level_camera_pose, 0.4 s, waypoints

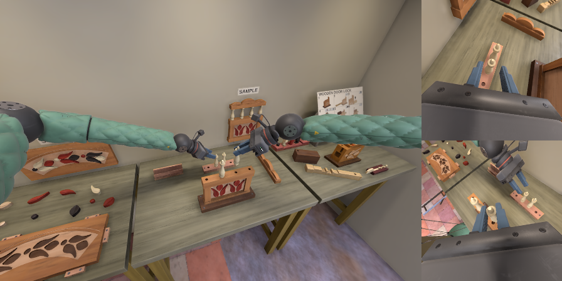R 107 397 475, -74 65 18, 24 -1 97, 19. L 4 562 642, 68 64 35, 45 0 -89, 38. Camera 685, 0 59 81, 100 0 0
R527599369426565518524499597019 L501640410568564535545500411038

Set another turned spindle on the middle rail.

R526603365426565517522500597000 L501641411568564535546500411038
